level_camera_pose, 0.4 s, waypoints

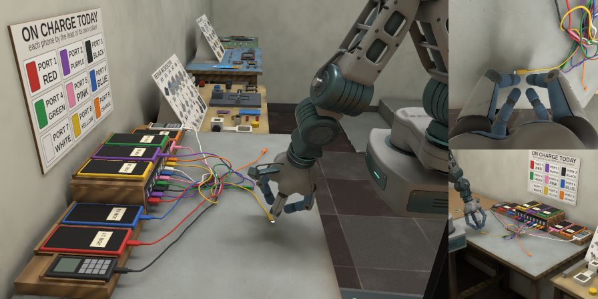R 131 476 724, -14 92 37, 45 -28 85, 22, tips 0 -21 157, 21 0 157, 0 20 156, -20 0 156. Base. Camera 530, 0 42 91, 100 0 0
R533619431486592537545472585022t500500500i500500500m500500500r500500500 B500500500

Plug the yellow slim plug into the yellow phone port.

R532619433479595525519479596014t500500501i500500501m500500501r499500501
